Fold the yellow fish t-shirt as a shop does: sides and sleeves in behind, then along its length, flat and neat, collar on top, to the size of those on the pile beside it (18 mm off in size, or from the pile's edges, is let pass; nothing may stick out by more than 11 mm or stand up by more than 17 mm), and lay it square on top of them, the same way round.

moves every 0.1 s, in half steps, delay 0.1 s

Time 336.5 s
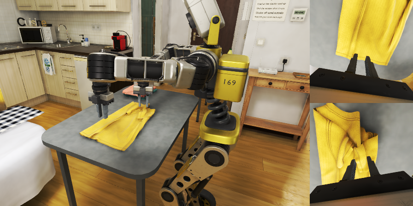C524 R486617507500600500600500491033e527545563 L441608453500600500591500458023e463531388

R498490474
R499494485
R500498496
hold
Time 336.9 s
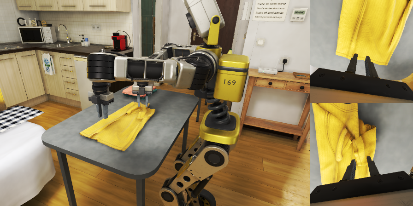C524 R486615503500600500600500491033e524545561 L441608453500600500591500458023e463531388

hold
R498508496
R497514495
R499520494
R498522492
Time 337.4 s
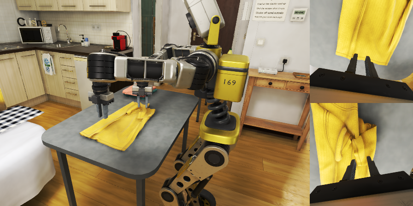C524 R486617502500600500600500491033e524546560 L441608453500600500591500458023e463531388

R495526491
R495530491500500500497
R496530488
R496530488e492510488
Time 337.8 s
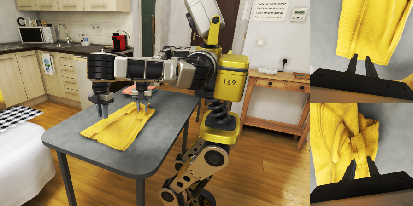C524 R485623500501600500600500491030e522550558 L441608453500600500591500458023e463531388

R497528490
R495524491
R496520493
R499516494498500501497
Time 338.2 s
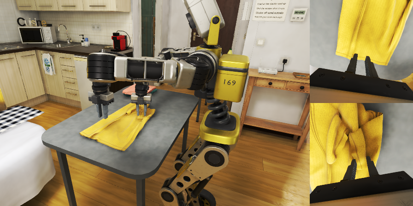C524 R484629497500600500600500491030e521552555 L441608453500600500591500458023e463531388

hold
R500502500
hold
R500500500500500500493
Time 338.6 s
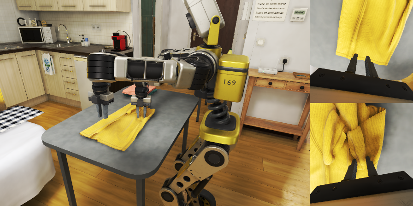C524 R484631497500600499600500491027e521553555 L441608453500600500591500458023e463531388

hold
hold
hold
R500502500500500500495
hold
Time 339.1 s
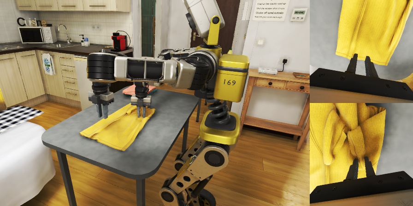C524 R484631497500600499600500491015e521553555 L441608453500600500591500458023e463531388

R500500500
hold
R500500500500500500494
hold
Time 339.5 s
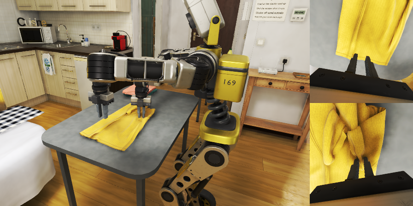C524 R484631497500600499600500491008e521553555 L441608453500600500591500458023e463531388

hold
hold
R500500500500500500495
hold
hold
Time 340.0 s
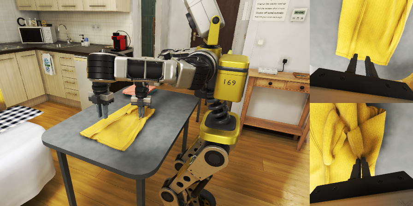C524 R484631497500600499600500491005e521553555 L441608453500600500591500458023e463531388

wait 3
R500496500
R502490499
R505484497
R507478496
R511476495
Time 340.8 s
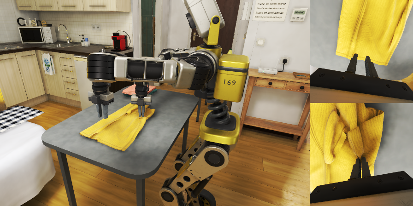C524 R485628497500600499600500491005e521551556 L441608453500600500591500458023e463531388

R513476495
R512480496
R512484496
R510490497
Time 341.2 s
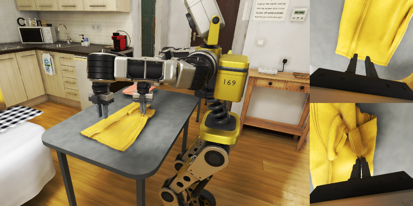C524 R487623496500600499600500491005e521549557 L441608453500600500591500458023e463531388

hold
hold
hold
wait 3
R500508500 L502500513502500499500
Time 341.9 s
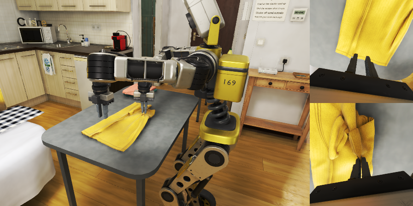C524 R488623495500600499600500491005e521549557 L441608453500600500591500458023e463531388

R498518501 L502500526504500500497
R498524501502500499500 L502500535505500502500
R498522501502500499511 L504500538505500502500e495494525
R497512499 L505502545507500501500
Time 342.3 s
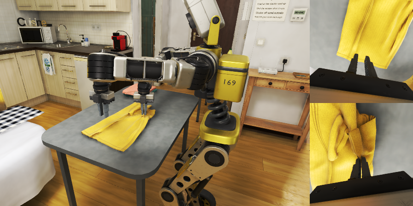C524 R488627495501600500600499491015e521551556 L441608460500600503591502458020e462531393

R498504501501500502515 L506500551508500503495
L509500556510500502500
R500496500 L509500558510500502497
R500488500500502500500 L509500563510500502500
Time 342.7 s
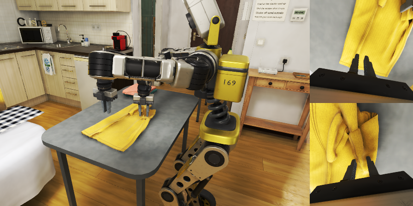C524 R488627496500600501600500491030e521551556 L443608472498599510591506458012e461532400

R502478499499504503500 L511500566511500503497
R505468502500506504500 L514500567511500503500
R506464504503508505500 L517502568510500502500
R509470504503508505500 L517502568510500502500
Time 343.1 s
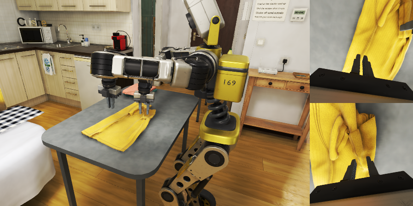C524 R488622496498600501599502488030e522548558 L446608485497599516590510458009e460534409

R512476505503508505492 L516504566509500500500
R516482510503510505500 L518506565509500500500
R520488512501512506493 L519508564509500500503
R528492515502512508500 L517508561509500500503e506506546
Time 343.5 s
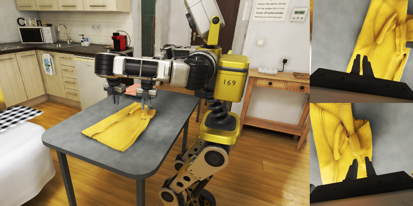C524 R491617497493600503598507481015e524546561 L449609499497597523591513459009e461536419

R535494520502512508494 L518510558507500501491
R537494524503512505500 L517508552507500501500
R538496526503510505500 L517508550507500501500
R538498526503510505500 L513508543507500501500
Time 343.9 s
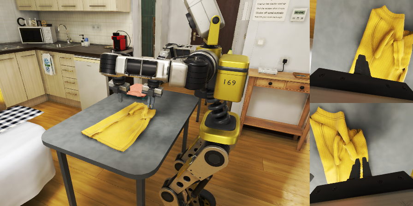C524 R499616502488599506595513472008e529545566 L453611511497596528591515460000e463538428

R537498524501510506492 L515508537
R532500519500506504500 L512506532504500500500
R526500516501504502500 L511506526
R514500511 L505504513503500501500
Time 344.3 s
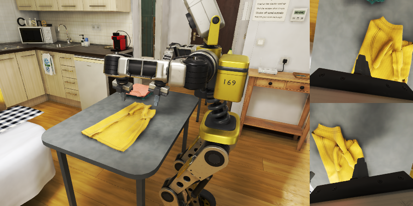C524 R506615507485599507593517467000e535545571 L456613519497595531590516461000e464540434

hold
L500500500
hold
L502500504
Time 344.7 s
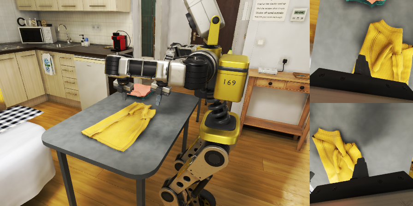C524 R507615507485599507593517466000e536545571 L457613520496595532590517461000e465541434

R496502506501502502500e501492502 L510504515
R493504513 L519508528503500501500
R489506519501500502500 L525512541
R489508522 L529516548503500501500
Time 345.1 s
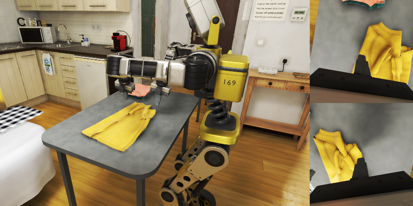C524 R506616509484598508592518466000e537544572 L460614525496594533590518461000e467542439

R487514522501500502500 L531518552503500501500
R486518521502500504500 L530522550504500503500
R489522517 L525526541504500503500
R489524514502500504500 L520528530504500503500
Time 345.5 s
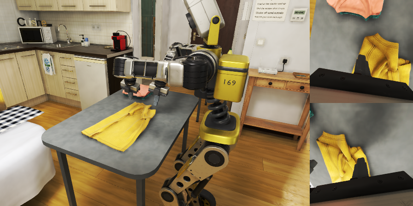C524 R504619514482598509592520466000e539545574 L466618536495594535590519461000e472546448

R492528511 L514530520
R493530508 L509532513
R494532505 L506532508
R497532504 L505528504
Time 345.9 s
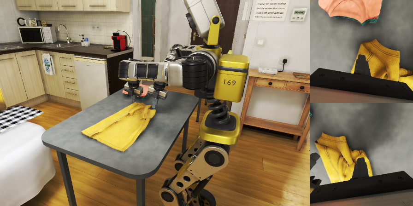C524 R502625516481598510592521466000e540549573 L469625540494593536590520461000e475551452

R498528501 L504524503
R498522501 L503520501
R500512500
R500504500
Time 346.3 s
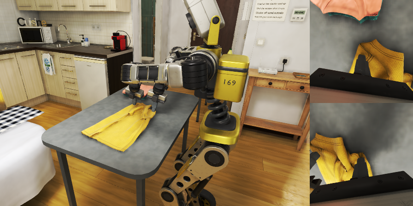C524 R501631517481598510592521466000e540551573 L470630540494593536590520461000e476553453

L500500500
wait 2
R500502500 L497502499502500499500
R500504500497500499500
R500506500
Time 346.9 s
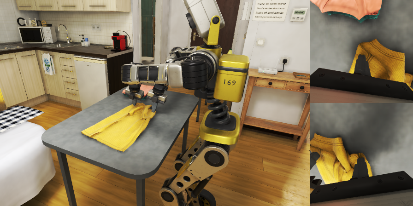C524 R501631516481598509592521466000e540552573 L470630540494593537590521462000e476554452

L500502500
R498504501
L498502501
hold
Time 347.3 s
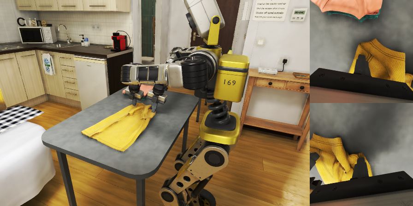C524 R501632516481598508592520466000e540552573 L470631540495593537590521462000e476554452

L501502502
hold
hold
R503504501 L496504502
L495502503
